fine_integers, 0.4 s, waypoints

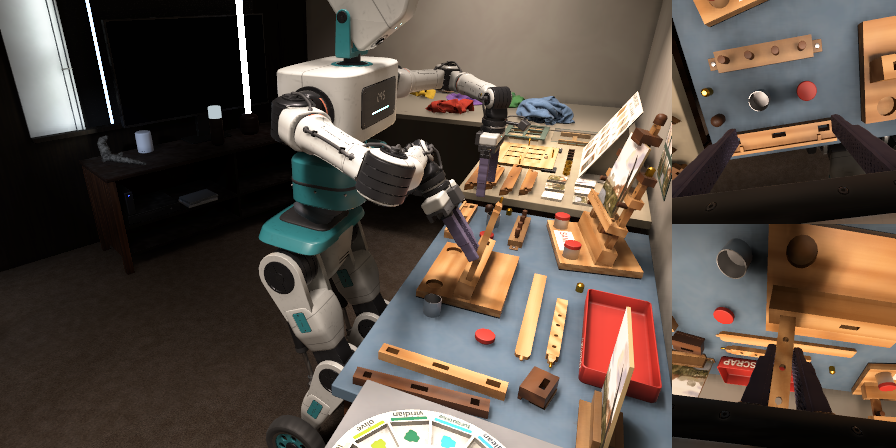R 429 -90 122, 59 1 -81, -1 100 0, 23. L 366 318 137, 0 0 -100, 0 -100 0, 128. Base. Camera 616 -1109 669, -43 80 -43, 88 47 -1
42940,-9005,12178,-154,25159,60,2282,36597,31755,13700,31415,2,-3,12800,0,0,0

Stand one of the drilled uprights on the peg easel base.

42949,-9002,12177,-180,25305,68,3782,36605,31760,13706,31415,2,-1,12800,0,-1,0
